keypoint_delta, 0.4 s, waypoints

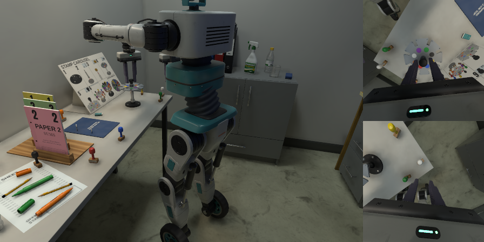R -65 425 1455, 0 100 0, 86 0 52, 36. L -293 399 1337, -1 100 1, -82 0 -57, 37. Base. Camera 1313, 1 44 90, 100 -2 0

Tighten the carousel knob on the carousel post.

R500500500500500500500500500 L501501501542499474454499522 B500500500
